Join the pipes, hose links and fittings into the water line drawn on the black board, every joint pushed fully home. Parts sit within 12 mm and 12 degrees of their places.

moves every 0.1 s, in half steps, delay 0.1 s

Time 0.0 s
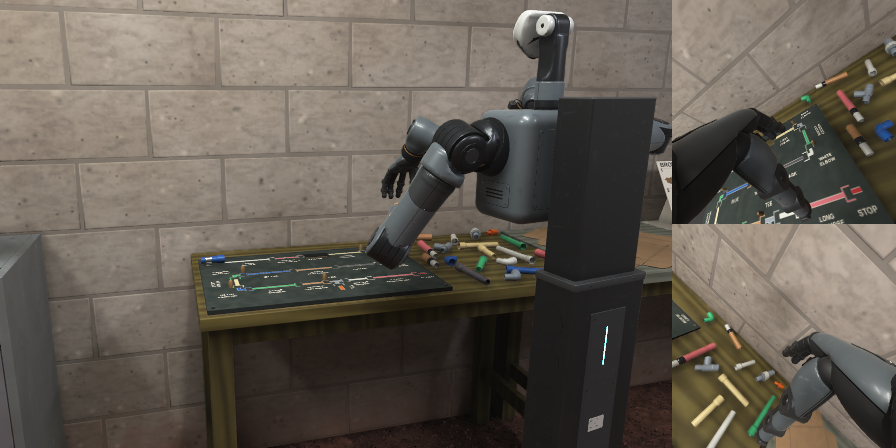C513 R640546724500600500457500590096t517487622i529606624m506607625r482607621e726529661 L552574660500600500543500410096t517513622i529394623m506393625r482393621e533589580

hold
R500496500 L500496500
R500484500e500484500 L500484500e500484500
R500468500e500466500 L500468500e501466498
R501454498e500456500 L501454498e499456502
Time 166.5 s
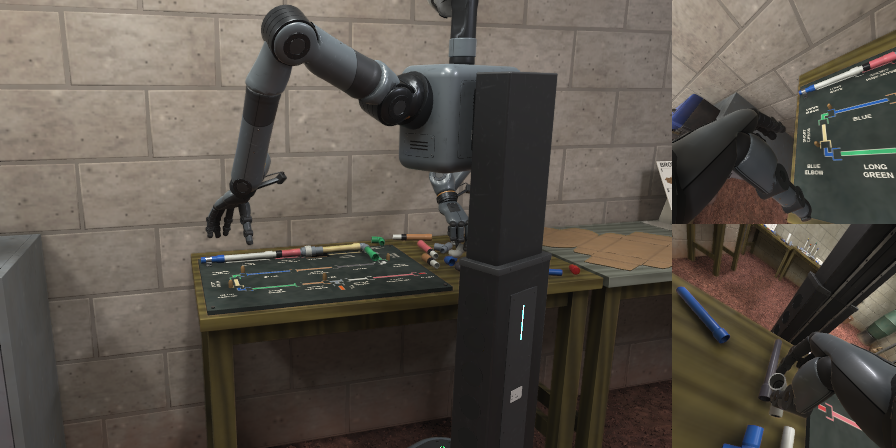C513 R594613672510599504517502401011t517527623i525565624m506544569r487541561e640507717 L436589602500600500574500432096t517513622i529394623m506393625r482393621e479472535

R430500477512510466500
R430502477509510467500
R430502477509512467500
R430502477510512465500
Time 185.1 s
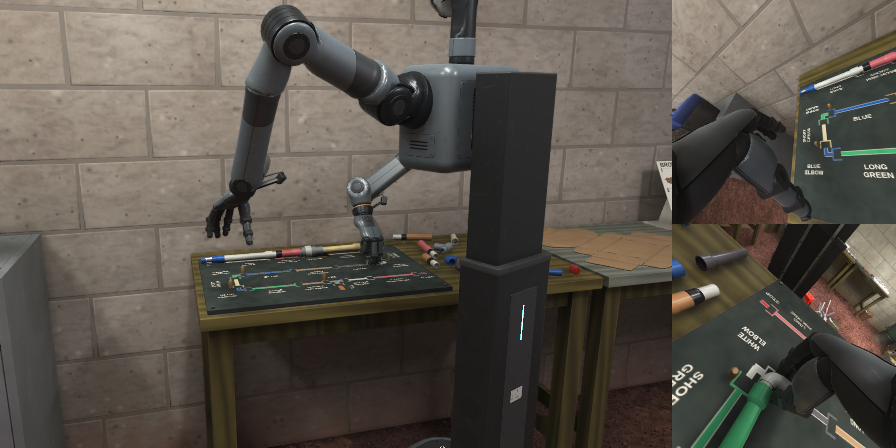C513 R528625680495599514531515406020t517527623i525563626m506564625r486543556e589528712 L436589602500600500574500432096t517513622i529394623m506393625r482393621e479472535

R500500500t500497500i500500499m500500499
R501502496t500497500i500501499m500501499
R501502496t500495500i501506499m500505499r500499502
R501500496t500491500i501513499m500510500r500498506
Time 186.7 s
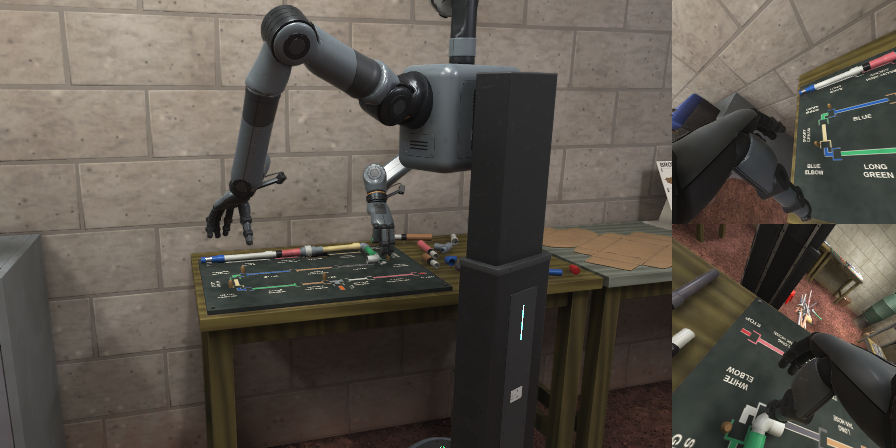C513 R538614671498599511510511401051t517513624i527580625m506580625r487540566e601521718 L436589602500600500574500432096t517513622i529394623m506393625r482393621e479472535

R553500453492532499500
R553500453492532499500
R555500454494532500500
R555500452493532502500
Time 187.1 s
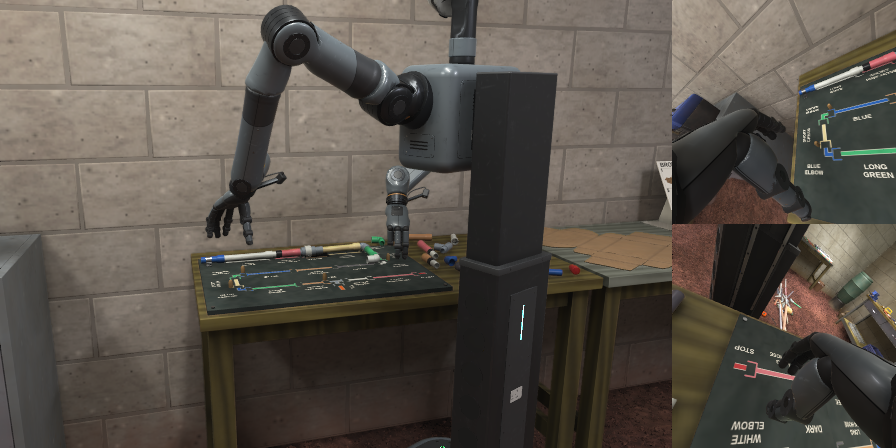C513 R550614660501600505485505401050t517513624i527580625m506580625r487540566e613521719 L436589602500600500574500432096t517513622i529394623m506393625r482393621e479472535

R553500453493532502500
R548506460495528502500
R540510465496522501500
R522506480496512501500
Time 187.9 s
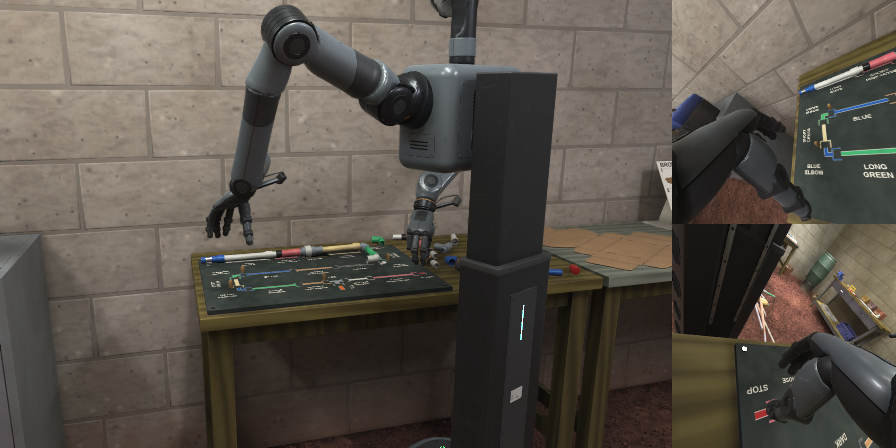C513 R563615649500600500460500408050t517513624i527580625m506580625r487540566e627520718 L436589602500600500574500432096t517513622i529394623m506393625r482393621e479472535

hold
B500500494
B500500484
B500500471
L501500503 B500500459
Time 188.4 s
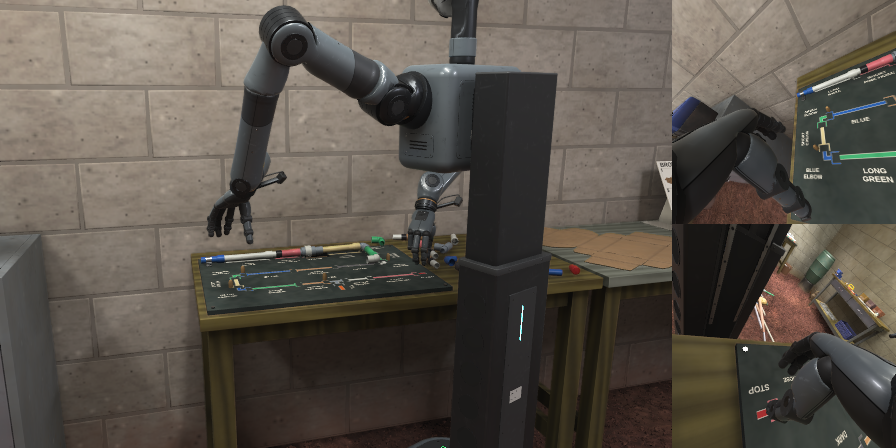C513 R565615649500600500457500410050t517513624i527580625m506580625r487540566e629520717 L436589606500600500572500430096t517513622i529394623m506393625r482393621e478472537

B500500450
L503498503 B500500442
R502500501500502500500 L501498503 B500500436
B500500430
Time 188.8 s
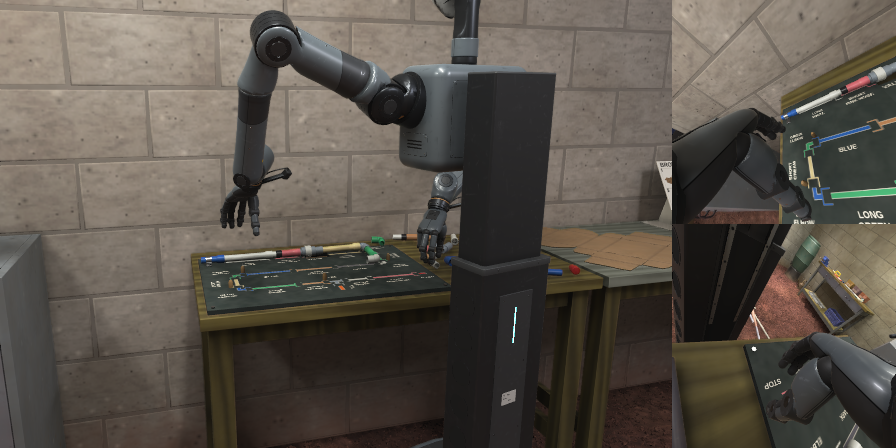C513 R573615652500600500443500418050t517513624i527580625m506580625r487540566e646520710 L440589630500600500560500420096t517513622i529394623m506393625r482393621e470472553

L500500500 B500500425
B500500423
B500500422
B500500423
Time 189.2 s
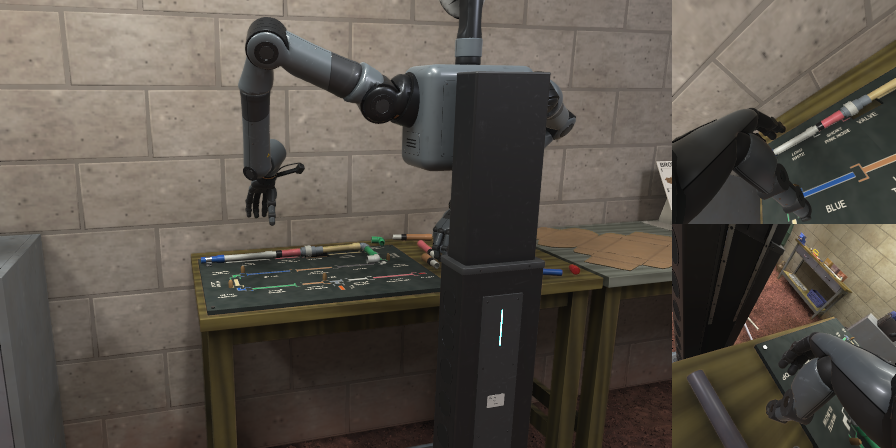C513 R586615653500600500426500433050t517513624i527580625m506580625r487540566e669520694 L450589662500600500540500408096t517513622i529394623m506393625r482393621e463472580

B500500426
B500500432
B500500438
B500500447
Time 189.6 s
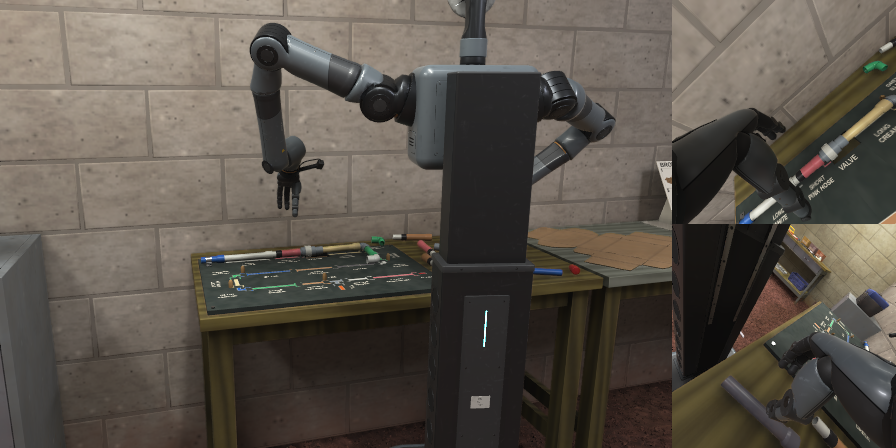C513 R598615652500600500413500451050t517513624i527580625m506580625r487540566e689520672 L468589690500600500519500402096t517513622i529394623m506393625r482393621e462472608

B500500455
B500500465
R498500499 L499500497 B500500476
B500500488
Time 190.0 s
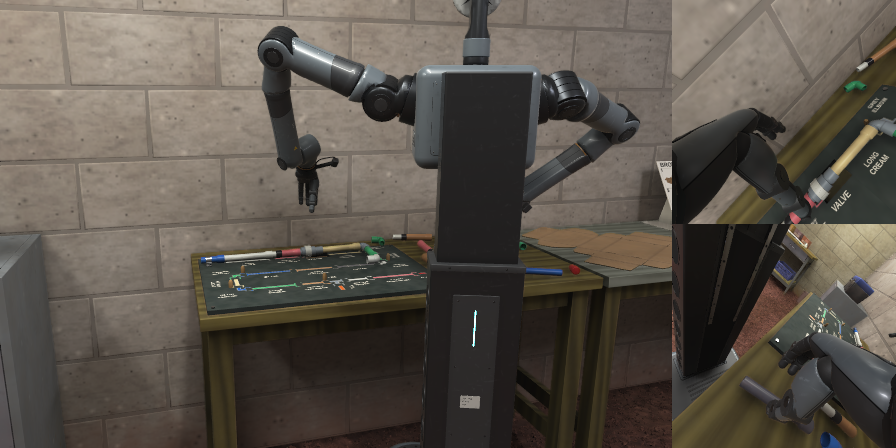C513 R605615649500600500407500463050t517513624i527580625m506580625r487540566e698520656 L481589704500600500506500400096t517513622i529394623m506393625r482393621e465472625

R498500499500498500500 L496500499
hold
hold
hold
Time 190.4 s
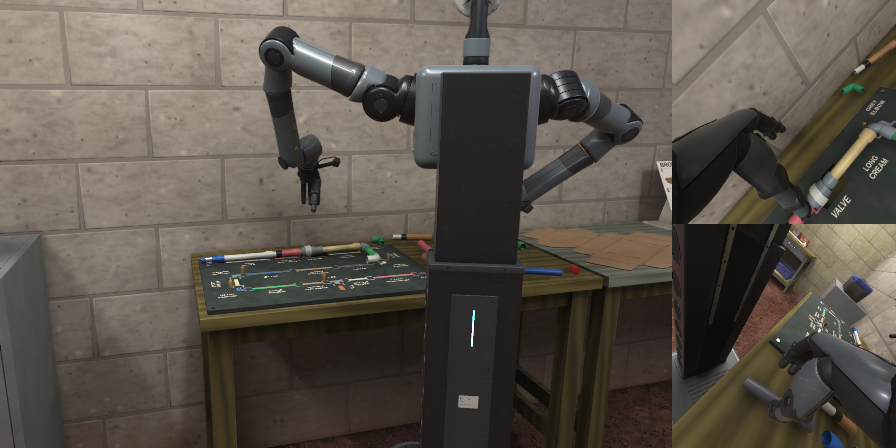C513 R605615649500600500407500463050t517513624i527580625m506580625r487540566e699520654 L481589705500600500505500400096t517513622i529394623m506393625r482393621e465472628

hold
R502518501t500502500i500497500m500497500
R502536501t500504500i500495500m500495500
R500546500502502501500t500504500m500495500
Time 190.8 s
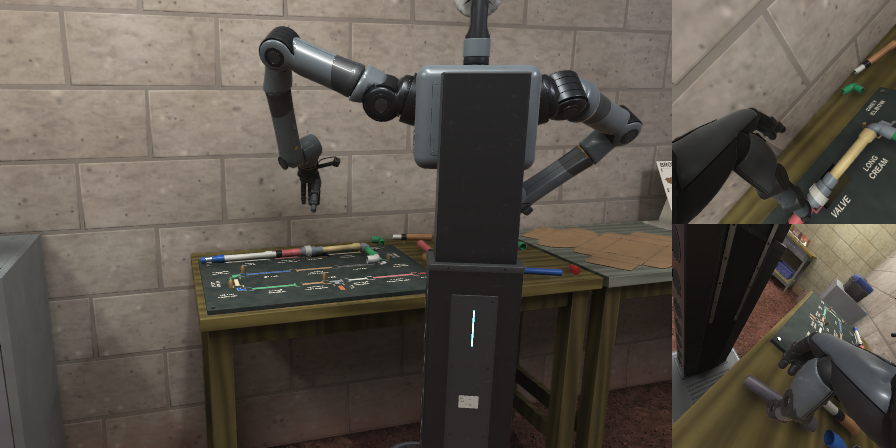C513 R605618649500600500407500463048t517514624i526579625m506579625r487540566e699521654 L481589705500600500505500400096t517513622i529394623m506393625r482393621e465472628

R500548500t500504500i500495500m500495500
R502540501t500504500i500495500m500495500
R500530500500500500500t500504500i500495500m500495500
R500520500t500504500i500495500m500495500
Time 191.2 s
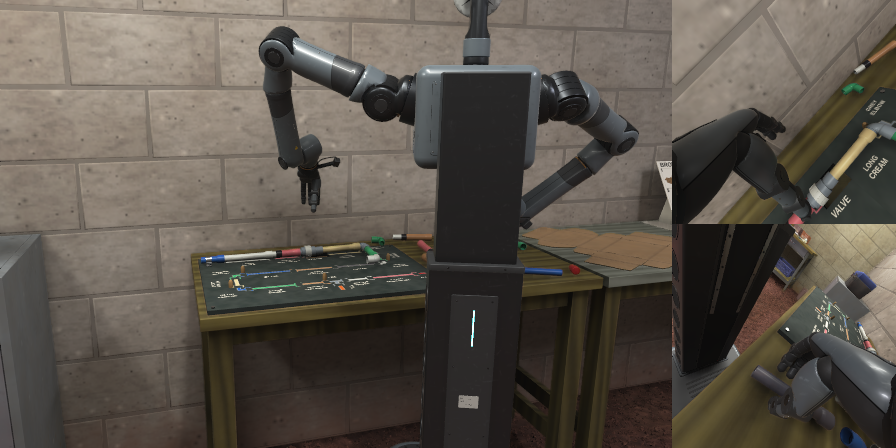C513 R605628649500600501407500464037t517519624i526572625m506572625r487540566e697528653 L481589705500600500505500400096t517513622i529394623m506393625r482393621e465472628

R500510500t500504500i500495500m500495500
R500504500t500504500i500495500m500495500
Rt500505500i500495500m500495500
Rt500505500i500495500m500495500
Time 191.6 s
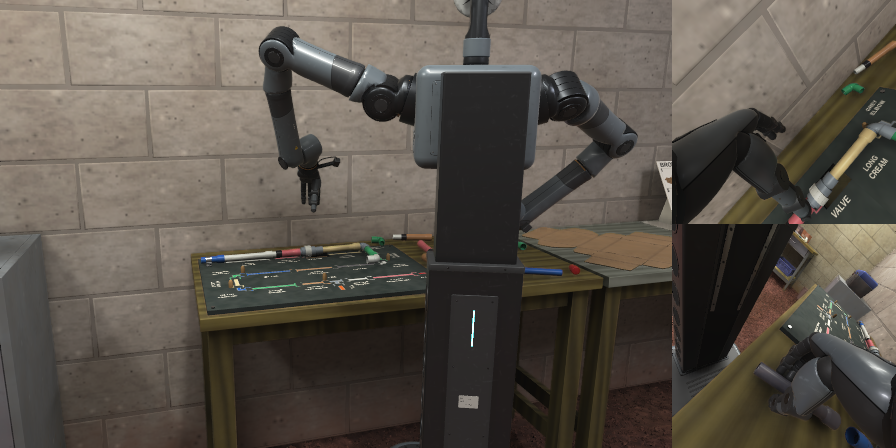C513 R605629650500600501407500464028t517522624i525566625m506566625r487540566e696530653 L481589705500600500505500400096t517513622i529394623m506393625r482393621e465472628

Rt500506500i500495500m500495500
Rt500507500i500495500m500495500
Rt500508499i500495500m500495500
Rt500509499i500495500m500495500
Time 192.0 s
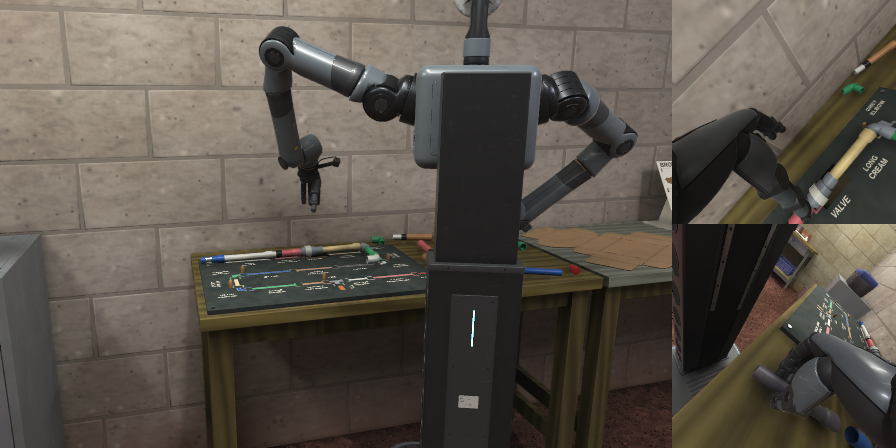C513 R606629650500600501407500464019t517524624i525560625m506560625r487540566e696529653 L482589705500600500505500400096t517513622i529394623m506393625r482393621e465472628

Rt500504499i499495500m500499500
Rt500510498i500497499m500497498
Rt502522493i499492496m500492495r500500498
Rt504533488i499487494m500486493r500500497
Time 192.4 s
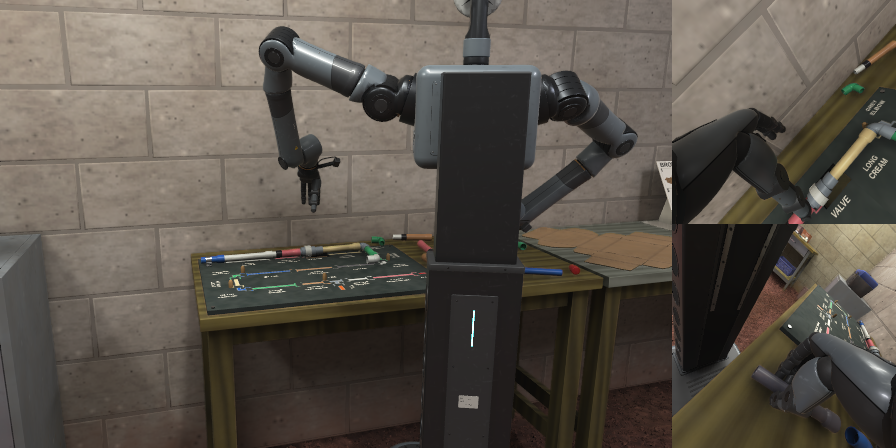C513 R605629650500600501407500464016t516525624i524557625m506558625r487540566e696530653 L481589705500600500505500400096t517513622i529394623m506393625r482393621e465472628

Rt504535486i499485493m500485492r500500497
R499498497t504533487i499484493r500500497
R499480502r500500497
R497458508500496500500r500500497
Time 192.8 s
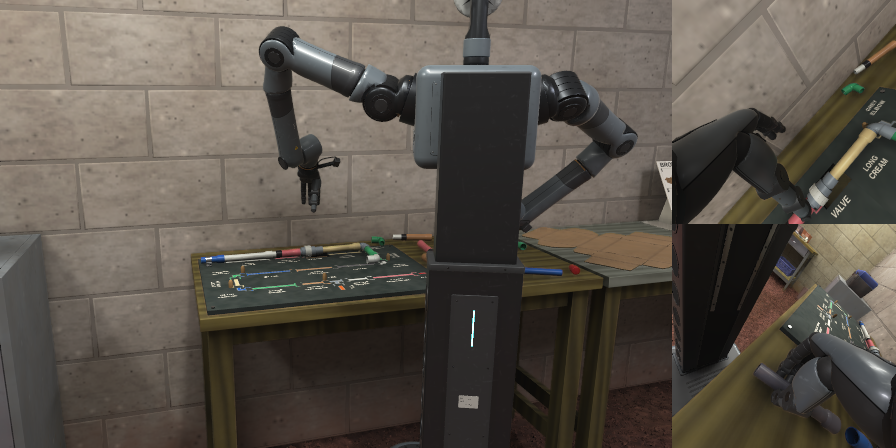C513 R605629649500600501407500464013t516528623i524557624m506557624r487540562e696530653 L481589705500600500505500400096t517513622i529394623m506393625r482393621e465472628

R489444524500490500500r500500497
R485442541500484500500
R479450560500478500500r500501498
R472464573500472500500
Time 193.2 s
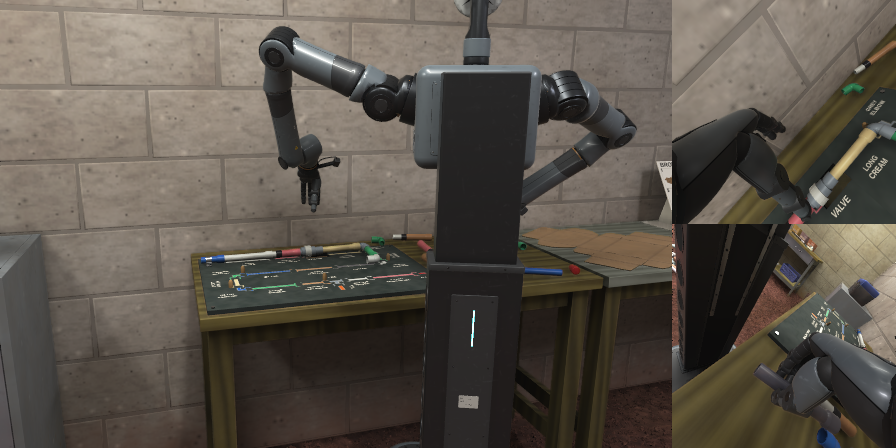C513 R603617656500600501411500455013t516528623i524557624m506557624r487540559e696524656 L481589705500600500505500400096t517513622i529394623m506393625r482393621e465472628

R470478579498470499500
R468488578498470499500r500501499
R470496572500472500500
R477500560502478501500
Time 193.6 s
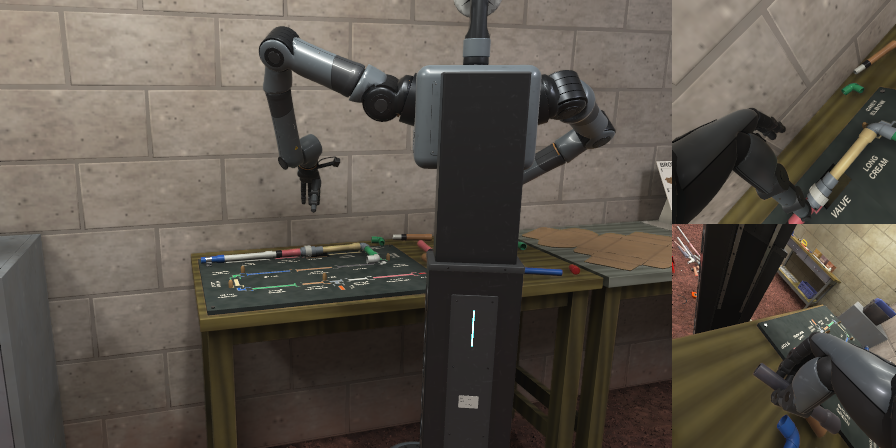C513 R596613673500600500423500436013t516528623i524557624m506557624r487542558e687525666 L481589705500600500505500400096t517513622i529394623m506393625r482393621e465472628

R488500534502488501500r500501499
R496500511
hold
R501500498500500500500
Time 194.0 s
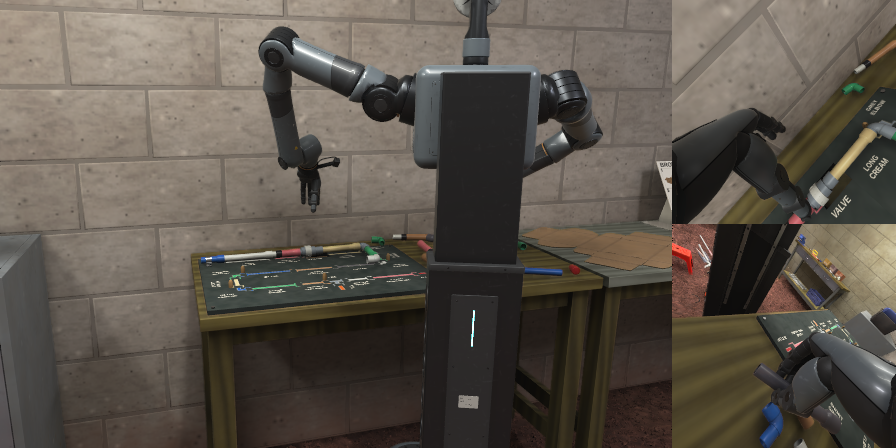C513 R593613680500600500428500430013t516528623i524557624m506557624r486543557e680526670 L481589705500600500505500400096t517513622i529394623m506393625r482393621e465472628

hold
hold
B500500506
B500500516
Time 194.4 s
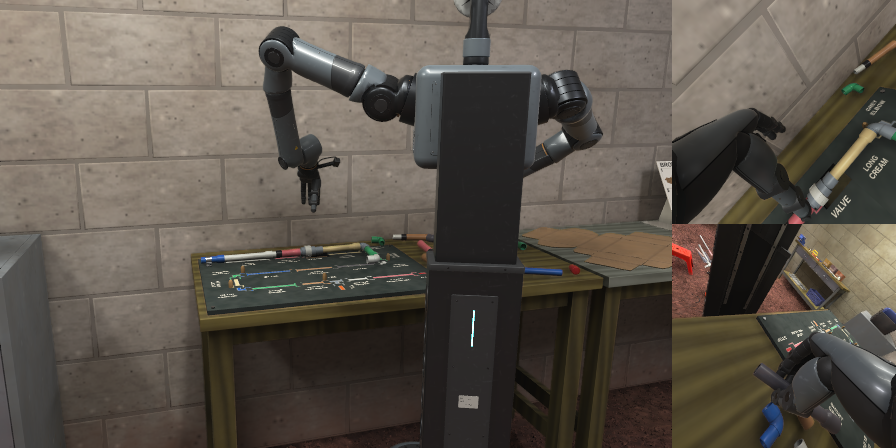C513 R593613679500600500428500430013t516528623i524557624m506557624r486543557e680526670 L481589705500600500505500400096t517513622i529394623m506393625r482393621e465472628

B500500530
R498498499 L497500497 B500500541
B500500551
L496500499 B500500558
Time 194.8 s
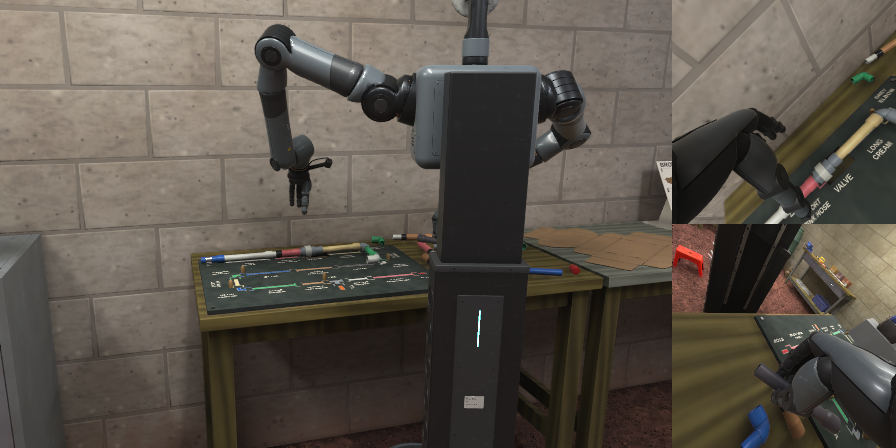C513 R586613680500600500435500424013t516528623i524557624m506557624r486543557e674526677 L471589694500600500515500401096t517513622i529394623m506393625r482393621e464472618

B500500566
L501500498 B500500571
R500500500500498500500 B500500575
B500500576
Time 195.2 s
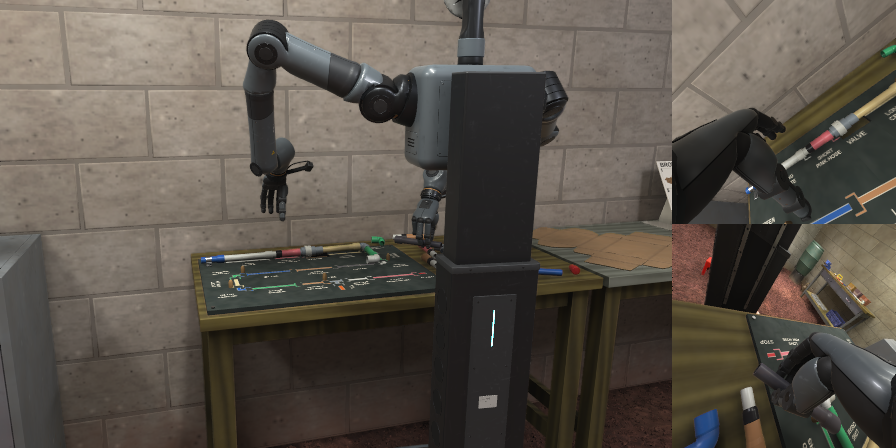C513 R569613678500600500453500412013t516528623i524557624m506557624r486543557e657526693 L454589669500600500534500406096t517513622i529394623m506393625r482393621e462472594

B500500578
B500500576
R501500498 B500500572
B500500567
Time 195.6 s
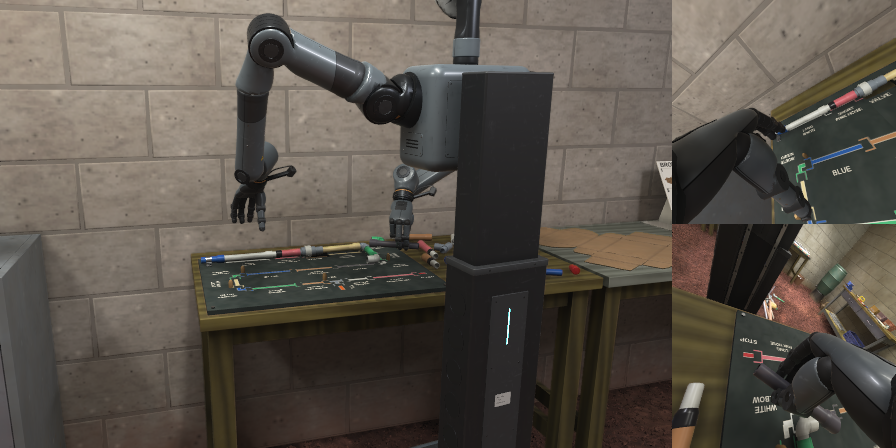C513 R550613672500600500475500403013t516528623i524557624m506557624r486543557e632526707 L441589637500600500555500417096t517513622i529394623m506393625r482393621e466472566

B500500560
B500500552
B500500543
B500500532
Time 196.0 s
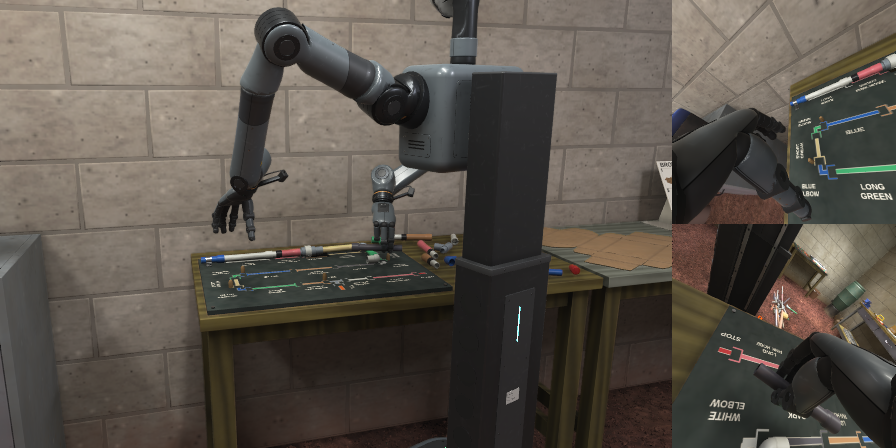C513 R538613665500600500493500400013t516528623i524557624m506557624r486543557e611526714 L436589610500600500569500428096t517513622i529394623m506393625r482393621e474472544

L501498503 B500500520
R503500503 B500500509
R503500503500502500500 L501500504
hold
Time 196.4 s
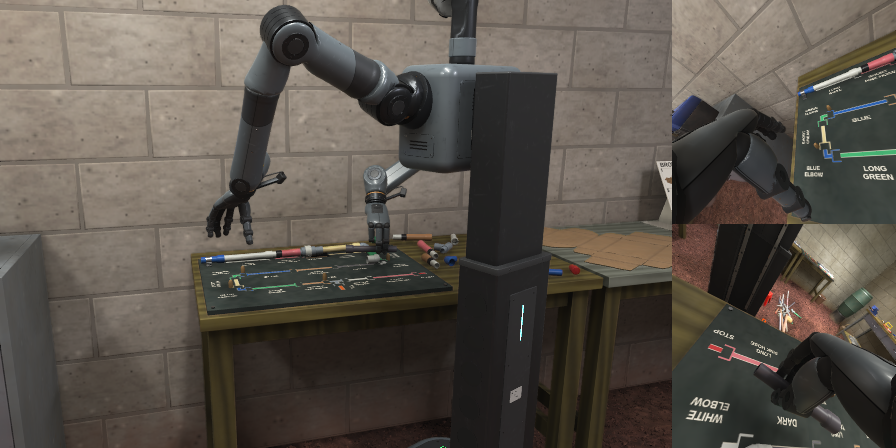C513 R534613662500600500498500400013t516528623i524557624m506557624r486543557e603526716 L436589603500600500573500432096t517513622i529394623m506393625r482393621e479472536

L500500500
hold
hold
R476500508500490500500
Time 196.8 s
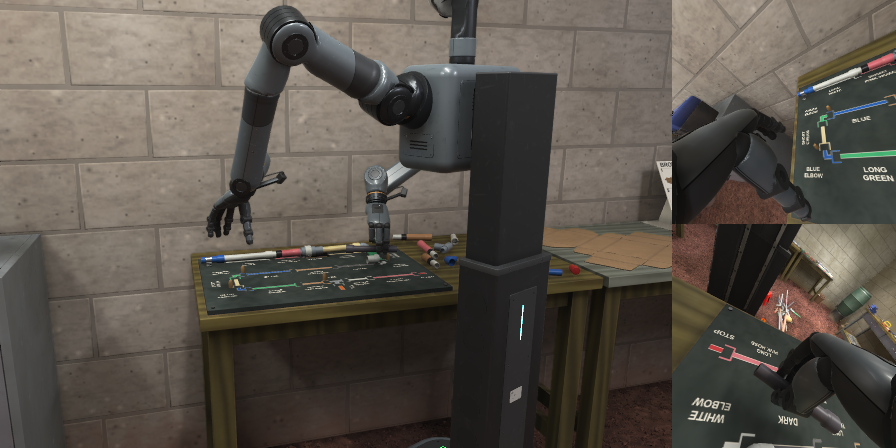C513 R535613663500600500497500400013t516528623i524557624m506557624r486543557e603526716 L436589603500600500573500431096t517513622i529394623m506393625r482393621e478472536

R449500518500480500500
R433500521500474500500
R426502523500472500500
R429508521500474500500
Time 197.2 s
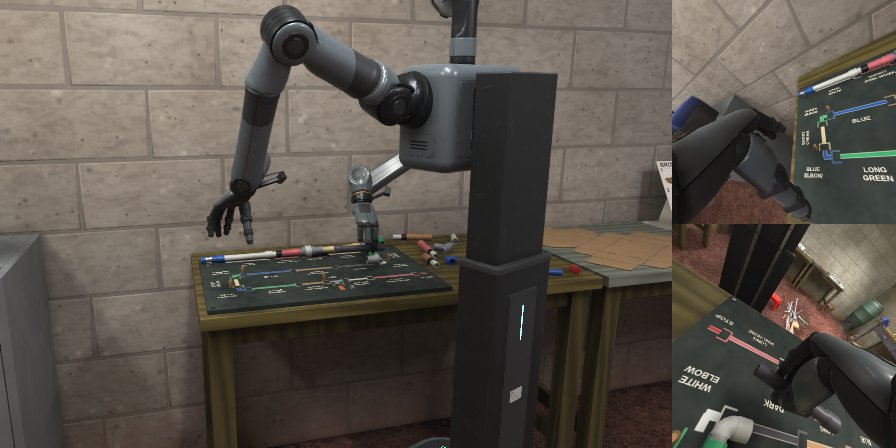C513 R523613666500600500513500401013t516528623i524557624m506557624r486543557e593528713 L436589603500600500573500431096t517513622i529394623m506393625r482393621e478472536

R443516518500476500500
R464522511502484501500
R483526505502494501500
R494520504
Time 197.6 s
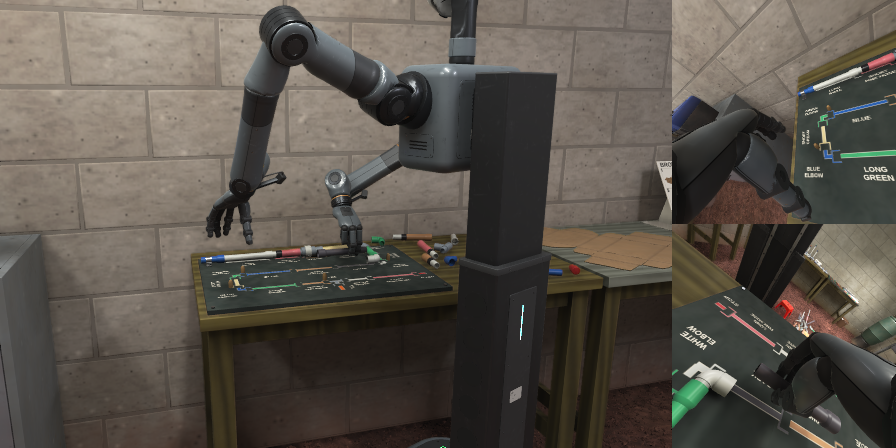C513 R512617669501600500527500404013t516528623i524557624m506557624r486543557e578531704 L436589603500600500573500432096t517513622i529394623m506393625r482393621e478472536

R497510503499498502500
R497504501
R498502499502500501500t505532488i499483493
hold
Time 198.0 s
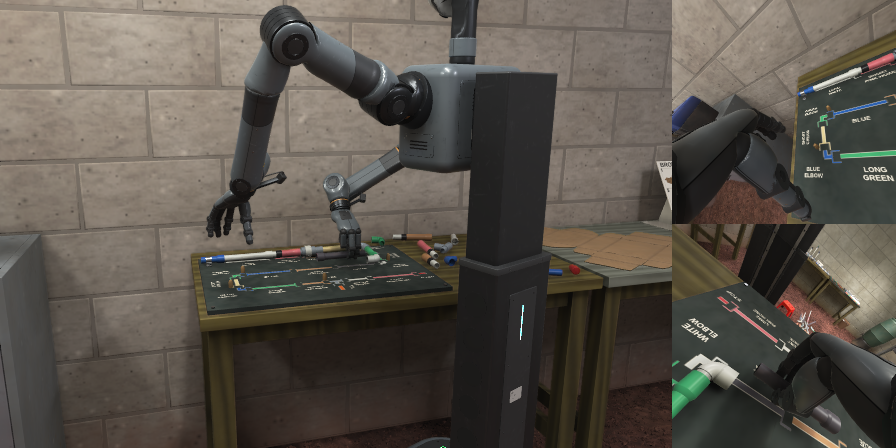C513 R512619670500600499528499404013t516528623i524557624m506557624r486543557e577533702 L436589603500600500573500431096t517513622i529394623m506393625r482393621e478472536

hold
hold
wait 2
R500498500
hold
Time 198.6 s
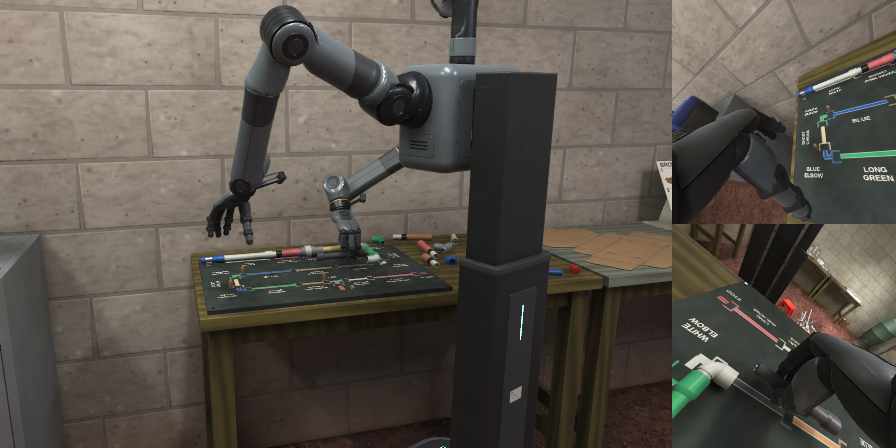C513 R512619670500600500528500404013t517528623i524558624m506557624r486543557e577533702 L436589603500600500573500431096t517513622i529394623m506393625r482393621e478472536

hold
hold
R504516518500496500500
R506532536500494500500
R506532530
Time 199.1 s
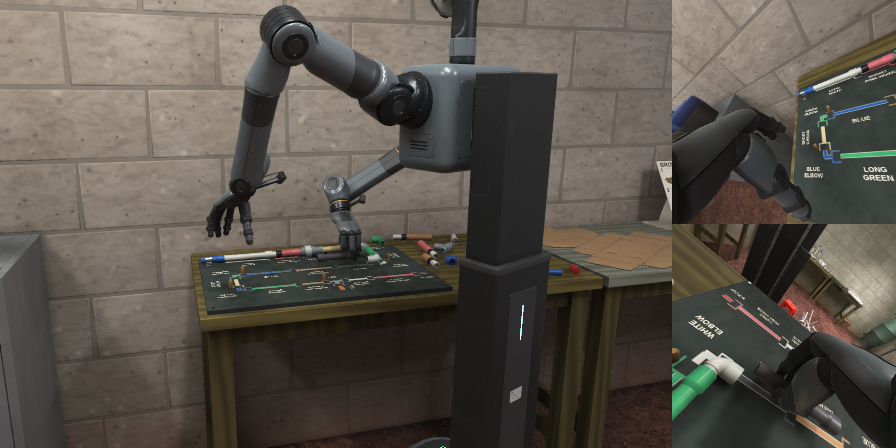C513 R512621673500600500530500405013t517528623i524558624m506557624r486543557e576533702 L436589603500600500573500431096t517513622i529394623m506393625r482393621e478472536

R504524514
R501516504
R500510500
hold
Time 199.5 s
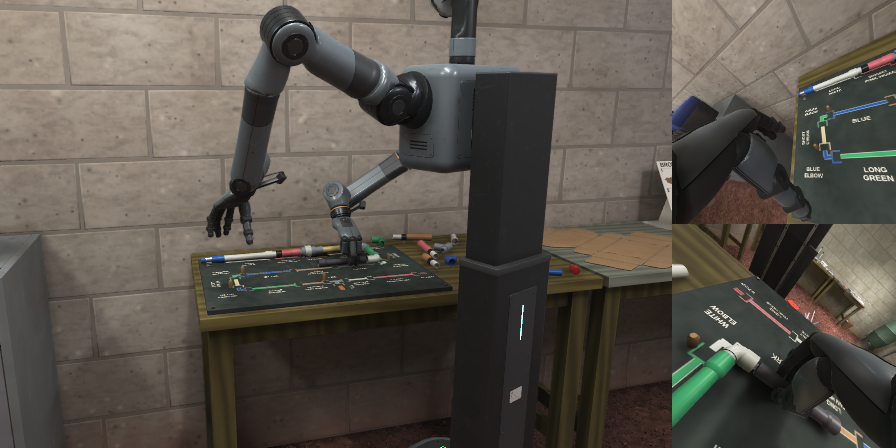C513 R512626676500600500531500405013t517528623i524558624m506557624r486543557e575536699 L436589603500600500573500431096t517513622i529394623m506393625r482393621e478472536

hold
hold
R504498501500498500500
R506496502
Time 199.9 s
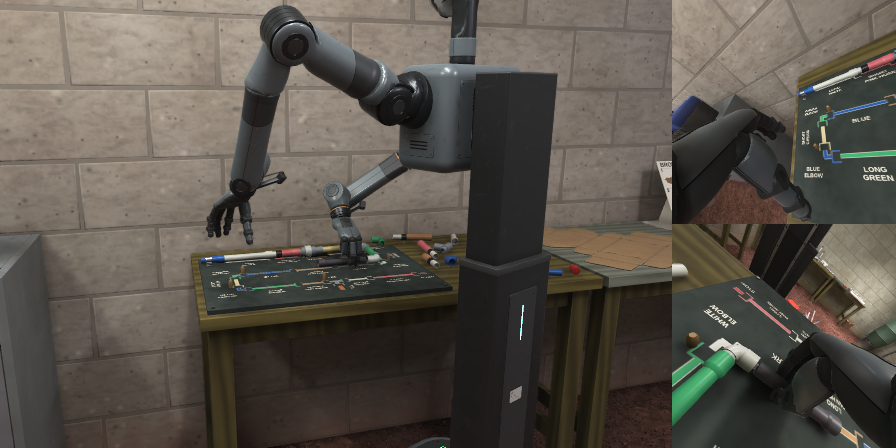C513 R513626676500600501531501405013t517528623i524558624m506557624r486543557e575536699 L436589603500600500573500431096t517513622i529394623m506393625r482393621e478472536

R508496503
R512496502
R516498503
R518500504
